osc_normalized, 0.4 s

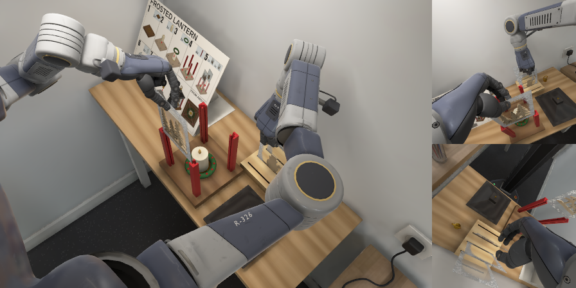R 608 -117 224, 40 -7 -91, -90 18 -41, 18, tips 15 30 124, 24 63 125, 6 63 125, -10 40 66, -22 39 59. L 408 70 377, 5 -32 -95, -98 14 -10, 0, tips 16 -42 124, 24 -54 125, 8 -54 125, -10 -43 56, -22 -42 51. Base. Camera 138 -306 900, 42 36 -83, 67 -74 1

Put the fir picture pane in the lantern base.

[0.000, 0.000, 0.000, 0.000, 0.000, 0.000, 0.62, 0.000, 0.000, 0.000, 0.000, 0.000, 0.000, 0.000, 0.000, 0.000, 0.000, 0.000, 0.000, 0.000, 0.000, 0.000, -0.002, 0.001, -0.051, 0.000, 0.000, 0.000, 1.00, 0.000, 0.000, 0.000, 0.000, 0.000, 0.000, 0.000, 0.000, 0.000, 0.000, 0.000, 0.000, 0.000, 0.000, 0.000, 0.000, 0.000, 0.000]
